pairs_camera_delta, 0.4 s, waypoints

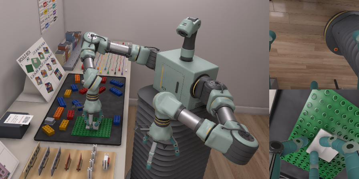R -217 181 1312, -8 91 41, 0 -41 91, 25, tips 0 -21 146, 17 10 146, -18 10 146. L 90 255 1031, -8 87 48, -55 -44 71, 142, tips 0 82 147, 71 -41 147, -71 -41 147. Base. Camera 843, 8 -87 -48

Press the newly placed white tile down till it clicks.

R: position x=-1 y=+20 z=+13 grip=+3 thumb thumb_x=+0 thumb_y=-1 thumb_z=+1 index index_x=+2 index_y=+1 index_z=+1 middle middle_x=-2 middle_y=+1 middle_z=+1 | L: position x=+0 y=+0 z=+0 | base forward=+0 left=+0 turn_left=+0.0
